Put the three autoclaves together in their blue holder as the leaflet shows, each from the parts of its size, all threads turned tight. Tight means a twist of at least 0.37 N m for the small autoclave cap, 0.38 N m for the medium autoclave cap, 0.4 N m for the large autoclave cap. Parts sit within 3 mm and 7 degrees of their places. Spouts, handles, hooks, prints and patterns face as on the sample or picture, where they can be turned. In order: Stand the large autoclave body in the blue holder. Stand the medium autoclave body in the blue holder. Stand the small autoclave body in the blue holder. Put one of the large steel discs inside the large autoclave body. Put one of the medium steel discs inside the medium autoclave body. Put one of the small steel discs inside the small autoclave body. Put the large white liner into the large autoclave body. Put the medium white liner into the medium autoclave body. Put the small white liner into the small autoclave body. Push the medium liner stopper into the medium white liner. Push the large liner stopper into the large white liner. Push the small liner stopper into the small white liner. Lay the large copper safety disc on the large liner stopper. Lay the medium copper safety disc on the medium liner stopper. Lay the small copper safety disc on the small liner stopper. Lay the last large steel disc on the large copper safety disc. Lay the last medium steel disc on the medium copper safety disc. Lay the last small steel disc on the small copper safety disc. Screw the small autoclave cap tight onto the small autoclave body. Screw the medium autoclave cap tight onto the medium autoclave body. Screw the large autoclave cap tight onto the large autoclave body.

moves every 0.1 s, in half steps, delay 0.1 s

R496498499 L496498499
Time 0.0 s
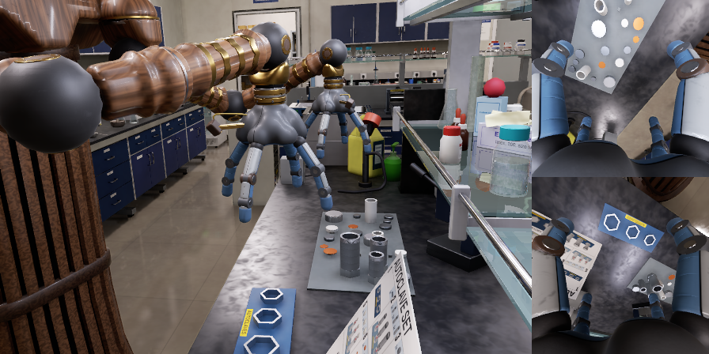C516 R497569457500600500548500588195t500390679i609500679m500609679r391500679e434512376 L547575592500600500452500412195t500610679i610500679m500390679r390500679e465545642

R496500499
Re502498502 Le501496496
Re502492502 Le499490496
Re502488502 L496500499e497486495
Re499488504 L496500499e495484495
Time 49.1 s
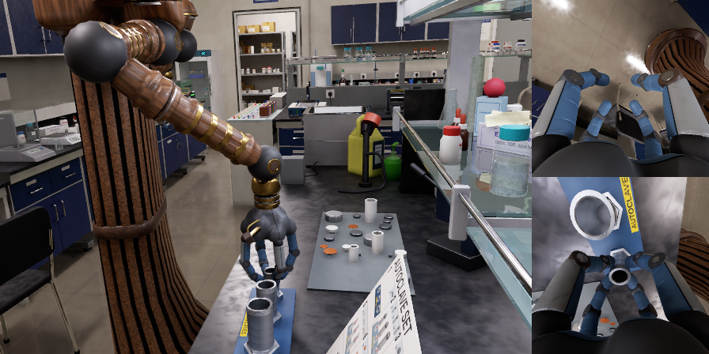C516 R494633494500600500463500593035t500472679i526500679m499527679r472499679e419498460 L377582789500600500592500461059t500540679i539500678m500461678r461500678e323551711

R500490503t500497499i503500499m500504499r497501499
R500478503t500490500i511500500m501511500r490501500
R501464502t500488500i513500500m501512500r488500500
R500458500i510500501r492500501
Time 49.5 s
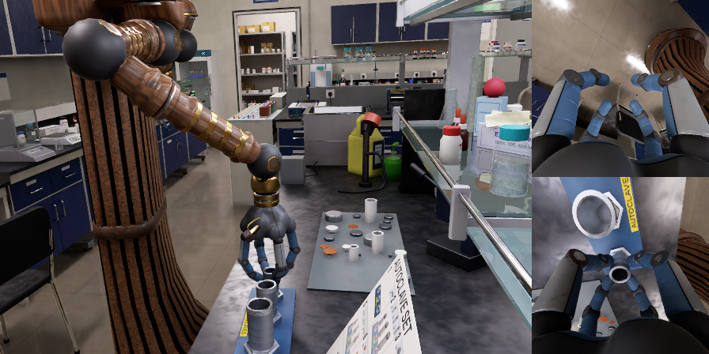C516 R493630494500600500463500593049t500465678i533500678m500534678r466500678e419494460 L378581789500600500592500461059t500540679i539500678m500461678r461500678e323551711

R500466503t500497500
R501478502
R501490502
hold
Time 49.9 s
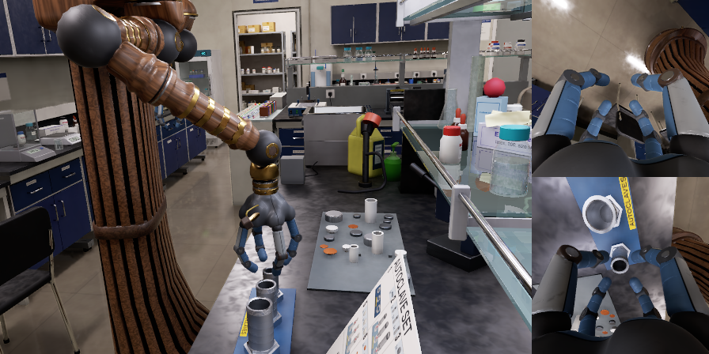C516 R493623494500600500463500593061t500460678i540500679m500540678r460500679e418490460 L377582789500600500592500461059t500540679i539500678m500461678r461500678e323551711

hold
Rt500499501i501500500m500500501r499500500
Rt500490504i515500504m500510504r484500504
Rt500471506i548500505m500532506r456500506
Rt500450503i579500494m500554502r427500496
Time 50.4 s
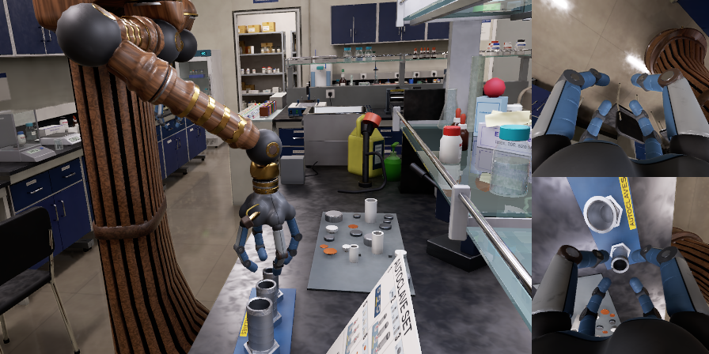C516 R493623494500600500462500593074t500453682i549500682m500547681r450500682e418490460 L377581789500600500592500461059t500540679i539500678m500461678r461500678e323551711

Rt500448497i583500477m500556496r425500483
Rt500463494i556500475m500538494r438500473
Rt500481495i527500482
Rt500492498i512500491
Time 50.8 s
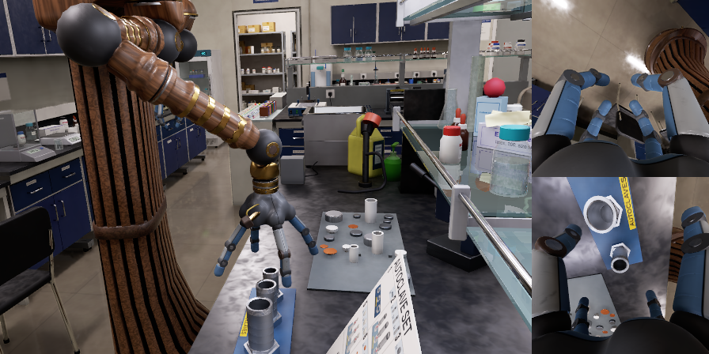C516 R493623494500600500462500593192t500395680i638500664m500606680r363500665e418490460 L377581789500600500592500461059t500540679i539500678m500461678r461500678e323551711

Rr495500496
hold
R501494502t500512500m500496500
R502482503t500513500m500491500
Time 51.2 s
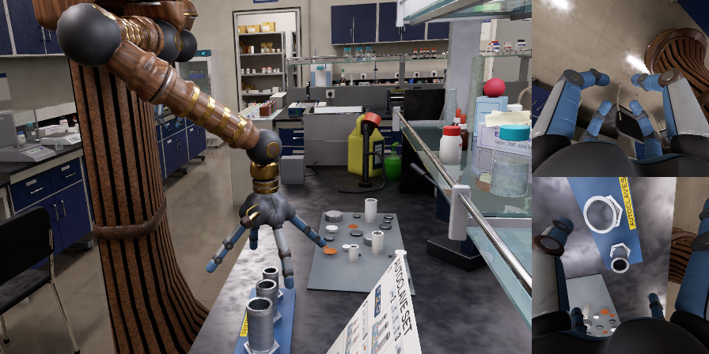C516 R493623494500600500462500593195t500390679i646500657m500609679r355500658e418490460 L377581789500600500592500461059t500540679i539500678m500461678r461500678e323551711

R506474511500502500500t500511500m500489500
R516470525500506500500t500506499m500490499
R531476542500514500500t500505500m500490500
R545488561500520500500t500505500m500489500
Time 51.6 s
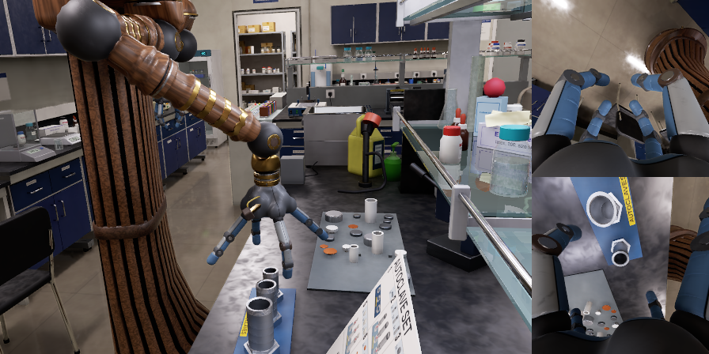C516 R496618498501600500466500594170t500406679i646500657m500595679r354500657e421488460 L377581789500600500592500461059t500540679i539500678m500461678r461500678e323551711

R557498573498524501500t500506500m500489500
R560502577500524503500t500507500m500489500
R560504580501524502500t500507500m500489500e582542509
R560506580502526499500t500507500m500489500e580542513
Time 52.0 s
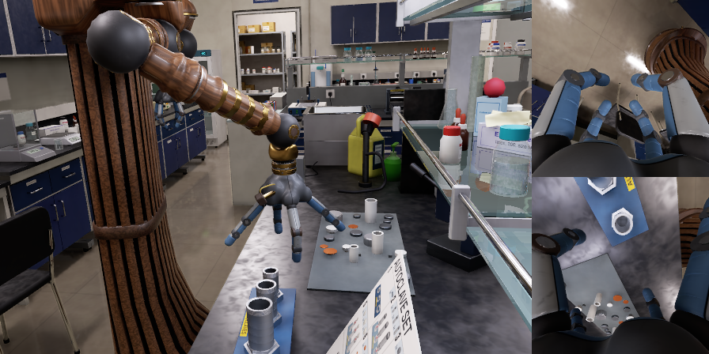C516 R510617516499600500486500599145t500415679i646500657m500580679r354500657e437497461 L378581789500600500592500461059t500540679i539500678m500461678r461500678e323551711

R560506580499526498500t500507500m500489500
R557506580499524498500t500508500m500488500
R557506580500524500500t500508500m500488500
R559508579500524500500t500508500m500488500
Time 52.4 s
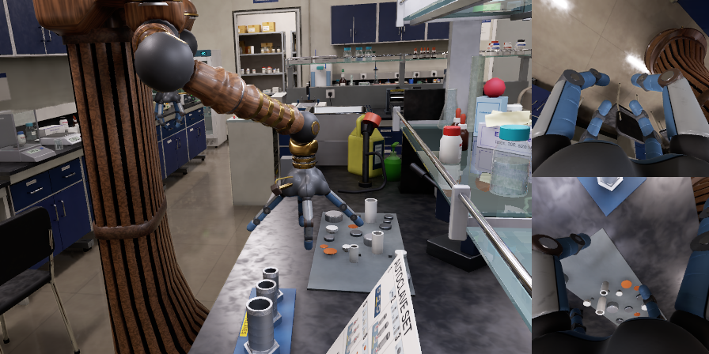C516 R521619531500600500504500600125t500423679i646500657m500567679r354500657e456508466 L378581789500600500592500461059t500540679i539500678m500461678r461500678e323551711

R560508580502524499500t500508500m500488500
R559508579502524499500t500511500m500487500
R556508578499524498500t500512500m500487500
R557508580499524498500t500512500m500487494e577534550
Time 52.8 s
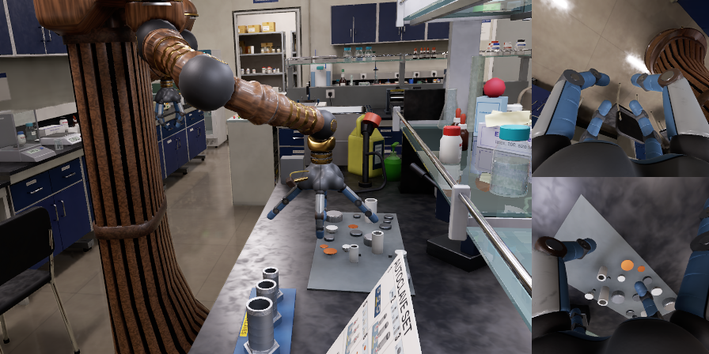C516 R535621548499600500523500597097t500435679i646500657m500552679r354500657e473518476 L378582789500600500592500461059t500540679i539500678m500461678r461500678e323551711

R557508580502526499500t500512500m500487489e575528554
R557506577502526499500t500512500m500489487e569530556
R556508578500524497500t500513495m500496493
R556508578500524497500t500513490m500496494
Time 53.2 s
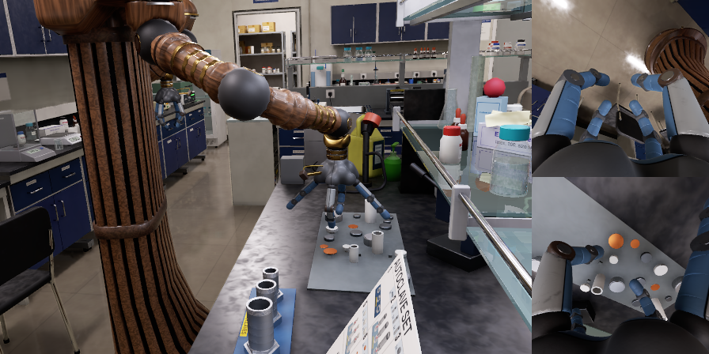C516 R548623566499600500542500591065t500451679i646500657m500536667r354500657e490525488 L378582790500600500592500461059t500540679i539500678m500461678r461500678e323551711

R555506577499524498500t500511488
R554506572499524498500t500507492
R549510566500522497500t500503495e548518561
R537520553502518499500t500501497e535518551
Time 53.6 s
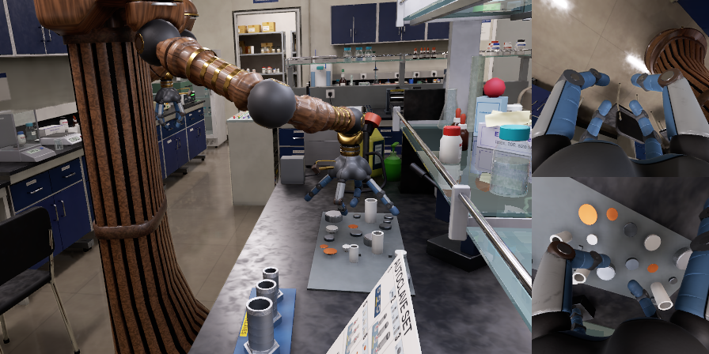C516 R561625583499600499559501581049t500465666i646500657m500533663r354500657e502530503 L378582790500600500592500461059t500540679i539500678m500461678r461500678e323551711

R525532536502512499500t500502498e523520540
R514550519t500501501i497500503m500494497r503500502
R505560506t500500501i499500500m500499500r500499500
R498558501500500497500t500500499m500501501r499500499
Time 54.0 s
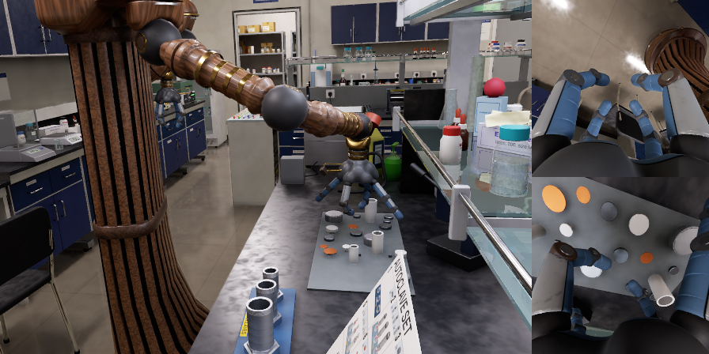C516 R566634590499600500565501576045t500466665i645500658m500531661r356500659e505536511 L378582790500600500592500461059t500540679i539500678m500461678r461500678e323551711

R496546498i502500498
R498530497i503500497
R499516498i503500497
Ri505500496
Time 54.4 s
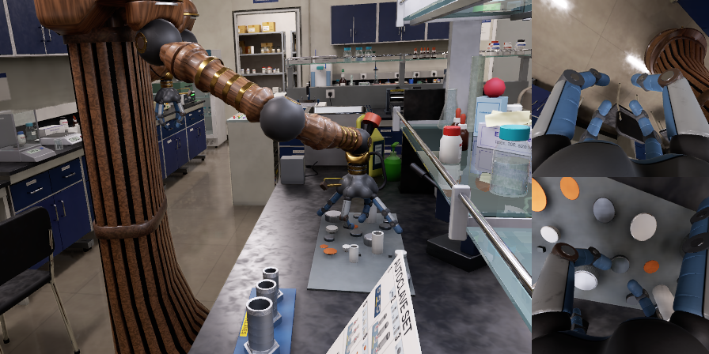C516 R566643590499600500565500576046t500467663i642500661m500533663r354500657e504541513 L378582790500600500592500461059t500540679i539500678m500461678r461500678e323551711

Ri503500497
hold
Ri505500496
Ri505500496
hold
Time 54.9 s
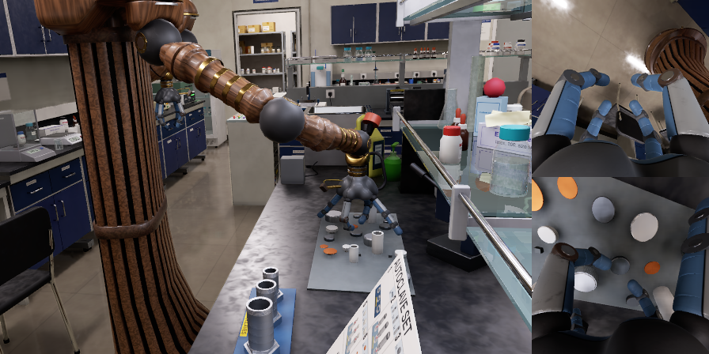C516 R566644590500600500565500576046t500467663i642500661m500533663r354500657e504541513 L378582790500600500592500461059t500540679i539500678m500461678r461500678e323551711

hold
hold
R496500498
R495500496
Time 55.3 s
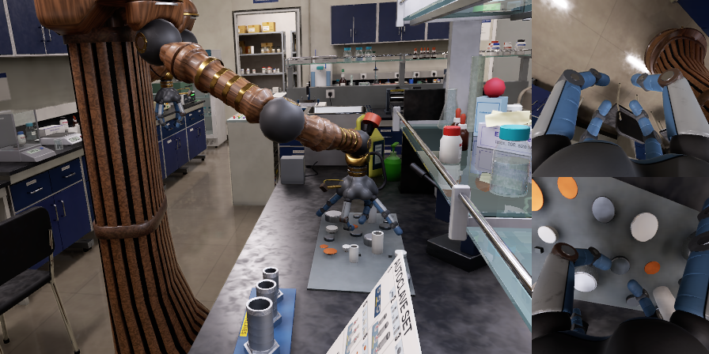C516 R566644590500600500565500576046t500467663i646500658m500533663r354500657e504541513 L378582790500600500592500461059t500540679i539500678m500461678r461500678e323551711

R498498497
R499498498
hold
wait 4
R497508500
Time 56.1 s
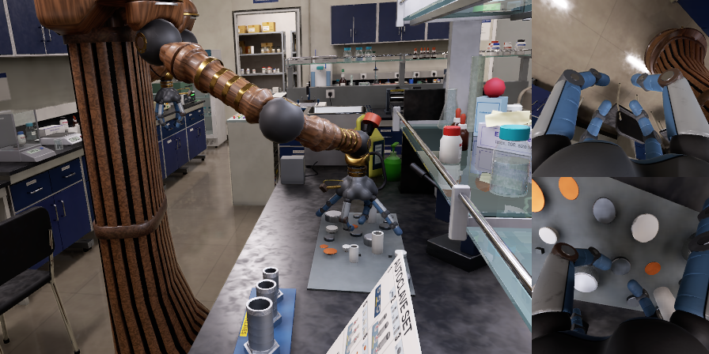C516 R566644590500600500565500576046t500467663i646500658m500533663r354500657e504541512 L378582790500600500592500461059t500540679i539500678m500461678r461500678e323551711

R497516500
R498516501
R498512501e504500505
R497508500
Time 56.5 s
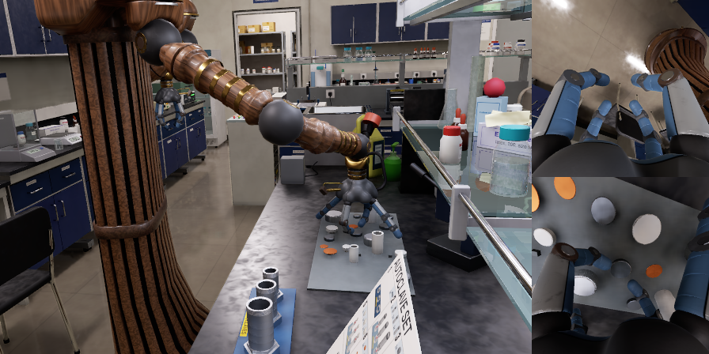C516 R566647590500600500565500576046t500467663i646500658m500533663r354500657e504542514 L378582790500600500592500461059t500540679i539500678m500461678r461500678e323551711

hold
hold
hold
R499500498
R499506498
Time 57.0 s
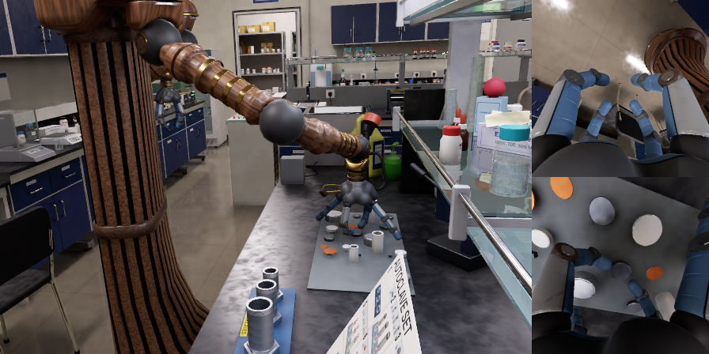C516 R566648590500600500565500576046t500467663i646500658m500533663r354500657e504542514 L378582790500600500592500461059t500540679i539500678m500461678r461500678e323551711

R497510500
R498510501
R498508501
R497508500
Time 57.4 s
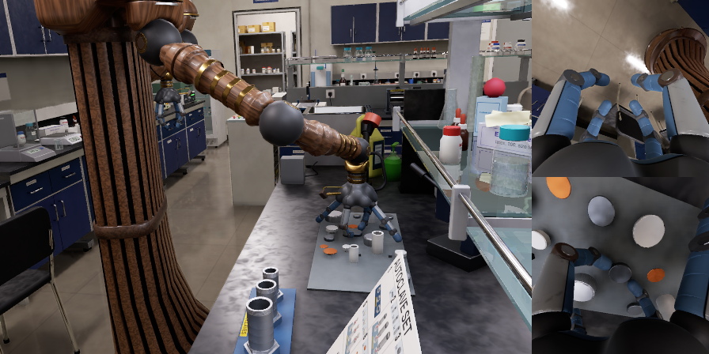C516 R566650590500600500565500576046t500467663i646500658m500533663r354500657e504543515 L378582790500600500592500461059t500540679i539500678m500461678r461500678e323551711

R499510498
R499510498
R499498498
hold
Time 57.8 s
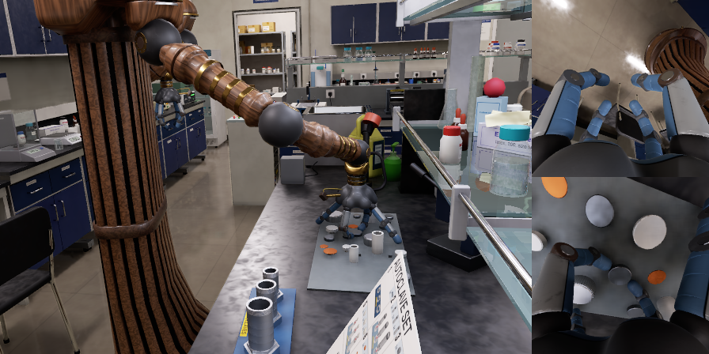C516 R565651590500600500565500576046t500467662i646500658m500533662r354500657e504544515 L378582790500600500592500461059t500540679i539500678m500461678r461500678e323551711

hold
hold
hold
hold
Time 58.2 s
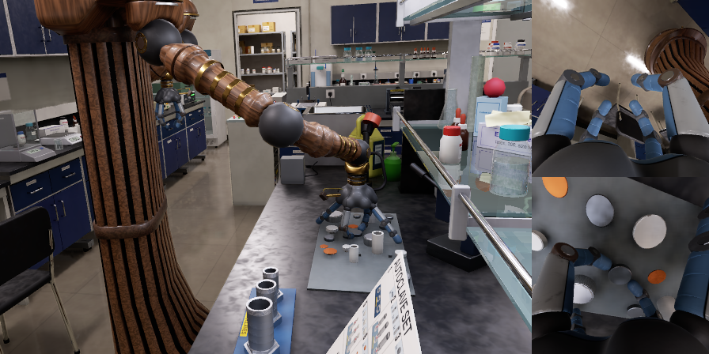C516 R566651590500600500565500576047t500467663i646500658m500533663r354500657e504544515 L378582790500600500592500461059t500540679i539500678m500461678r461500678e323551711

R499494498
R499490498
R497490500
R497492500
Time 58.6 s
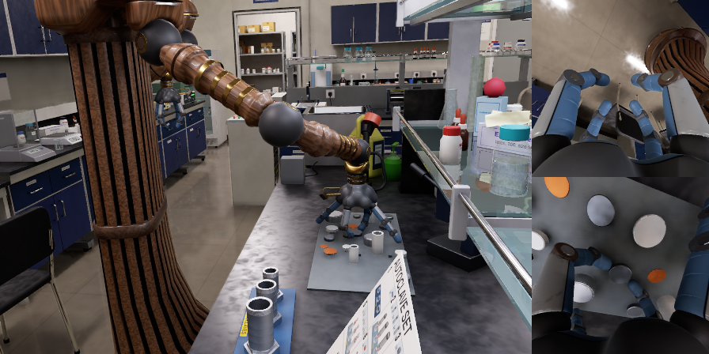C516 R566650590500600500565500576047t500466663i646500658m500533663r354500657e504543514 L378582790500600500592500461059t500540679i539500678m500461678r461500678e323551711

hold
hold
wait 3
Rt500504500m500495500
hold
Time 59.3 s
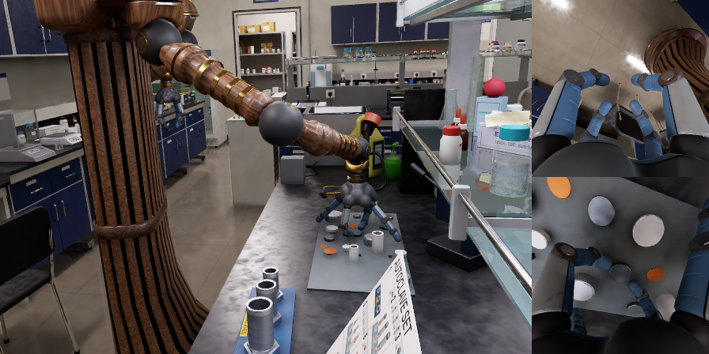C516 R566649590500600500565500576047t500467663i646500658m500533663r354500657e504543514 L378582790500600500592500461059t500540679i539500678m500461678r461500678e323551711

Rm500495500
Rt500502500m500495500
Rt500506500m500495500
Rm500494500
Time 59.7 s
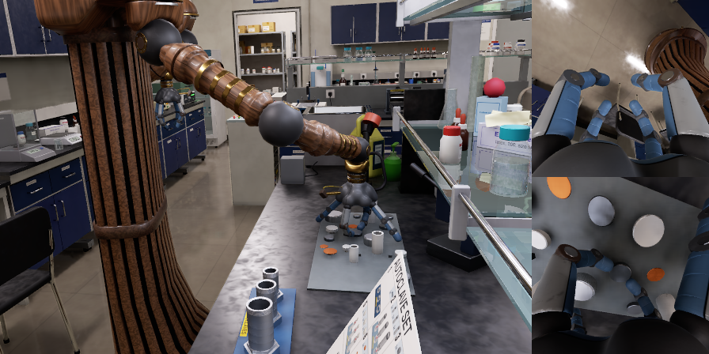C516 R566649590500600500565500576036t500471663i646500658m500527663r354500657e504543514 L378582790500600500592500461059t500540679i539500678m500461678r461500678e323551711

Rt500501499m500499499
Rt500503497i499500501m500493495r502500502
R499500498i497500502r505500505
R499494498t500505497i496500503m500492496r507500506
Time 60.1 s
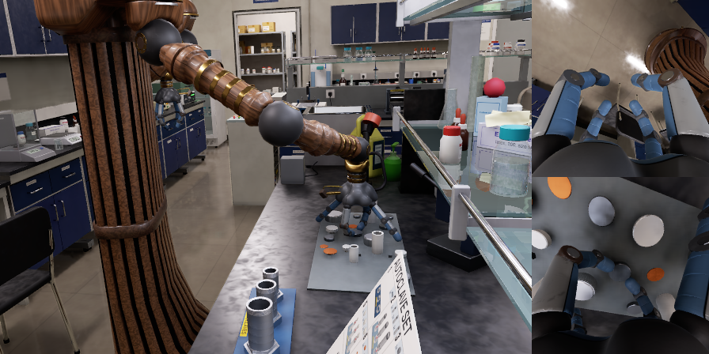C516 R566649590500600500565500576034t500472663i645500658m500526663r355500658e504543514 L378582790500600500592500461059t500540679i539500678m500461678r461500678e323551711

R497486500i496500504
R497472500t500506497i493500505m500491495
R499452498t500507496i492500506m500490494r504500503
R499426498m500489493r505500503e508462481
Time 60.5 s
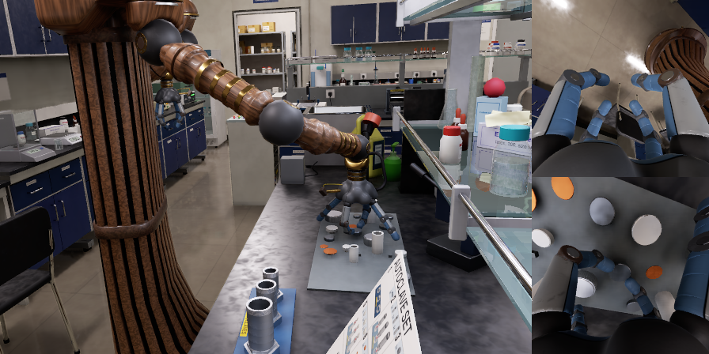C516 R565645590500600500565500576033t500473664i638500664m500526664r361500664e504541512 L378582790500600500592500461059t500540679i539500678m500461678r461500678e323551711

R496416495500496500500t500508495i495500504r505500504e508454477
R492422489500492500500i495500503m500487492r506500504e502458473
R482442469500488500500e488468464
R470464443501482502500t500509494i496500502m500486491e469474448
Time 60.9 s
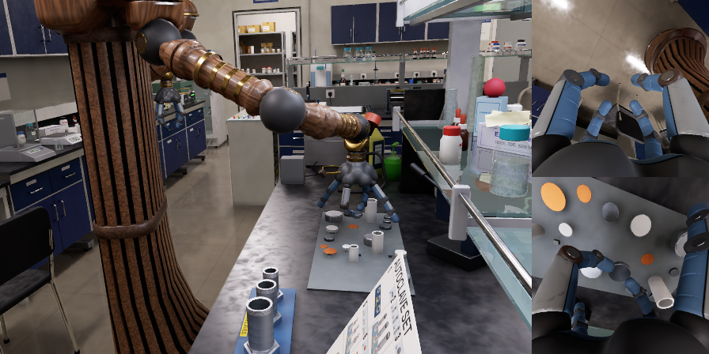C516 R564628588501600500562500579033t500473664i631500669m500526664r368500669e503532505 L378582790500600500592500461059t500540679i539500678m500461678r461500678e323551711

R458480424501478502500t500510494i497500502m501485491r504500502e455472436
R450488410500478500500i497500502m501484490r504500502e442474429
R448490404500478500500t500511493i496500502m501483489r504500502e433474427
R447490402500478503500i496500502m500483488r503500502e431468431
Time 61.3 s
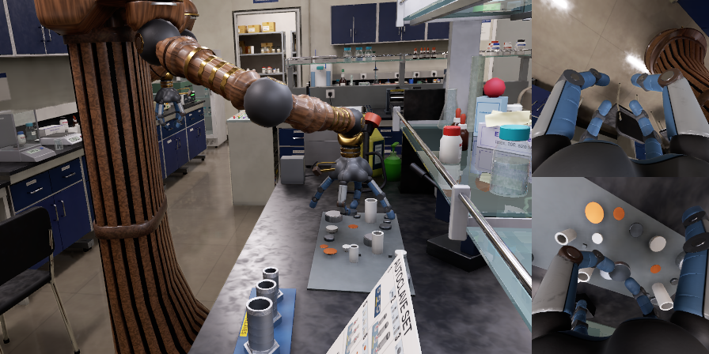C516 R555624570501600500548499588033t500473664i627500671m500526664r373500671e490526489 L378582790500600500592500461059t500540679i539500678m500461678r461500678e323551711

R447490405500478503500t500512492i496500502m500482488r503500502
R447490405498478501500i497500502m500481487r504500502
R447490405498478501500
R448488404500478500500t500513491i497500502m501480486r504500502e422460449
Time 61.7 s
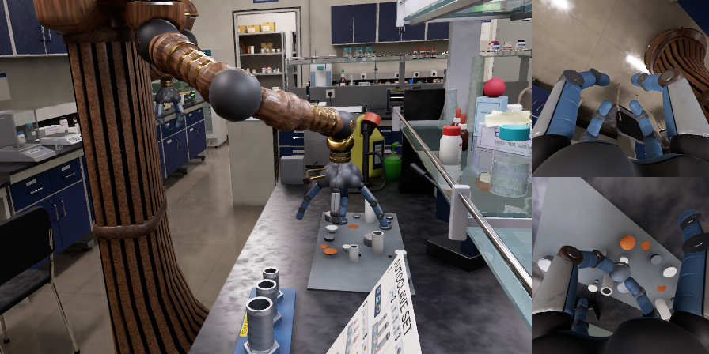C516 R544622549500600500532500595033t500473664i623500673m499526664r377500674e473519476 L378582789500600500592500461059t500540679i539500678m500461678r461500678e323551711

R447490405500478500500i496500502m501479485r503500502e420456453
R447490405500478500500t500514490i496500502m501478484r504500502
R447490405500478503500
R447488405500478503500i497500501r503500501
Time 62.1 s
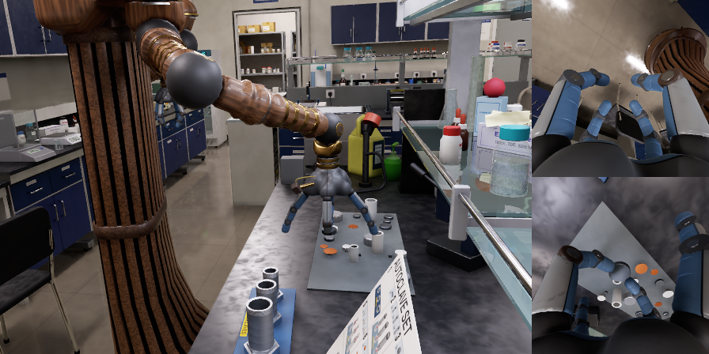C516 R532620527501600500514499599033t500473664i619500676m499526664r381500676e454510466 L378581789500600500592500461059t500540679i539500678m500461678r461500678e323551711

R450490405498478501500
R450490405498478501500e424458479
R448488407498478501500e424452482
R447488405500478500500e423460487
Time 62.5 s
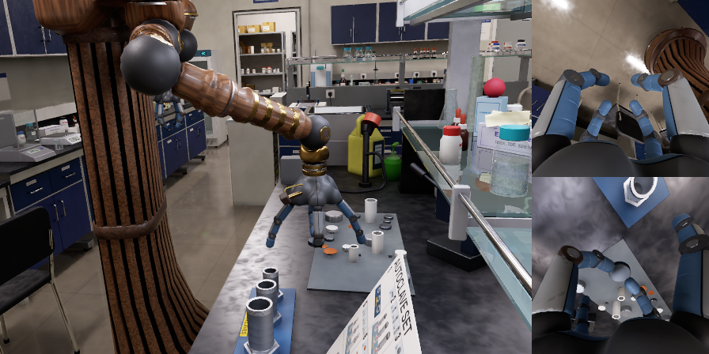C516 R520618506500600500497500600033t500473664i616500677m499526664r384500676e437501461 L378581789500600500592500461059t500540679i539500678m500461678r461500678e323551711

R448490407500478500500e427466492
R450490405498478501500e431464494
R450492405498478501500e436466498
R450494405498478501500e440474500
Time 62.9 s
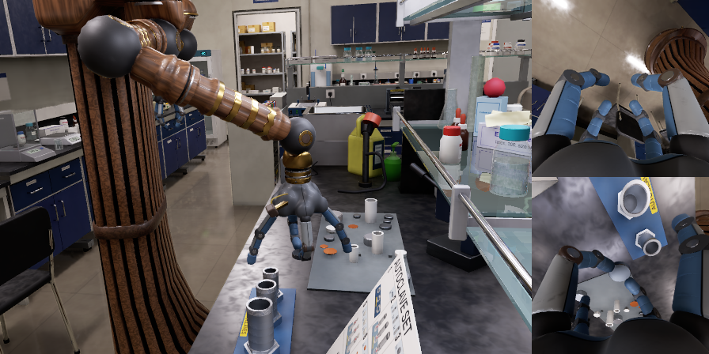C516 R509617484500600500479500598033t500473664i616500676m499526664r384500677e421493460 L378582789500600500592500461059t500540679i539500678m500461678r461500678e323551711

R450492405500478500500e442476503
R448494407500478500500e444484505
R449492408497478500500e449482505
R453494413497478500500e459488505
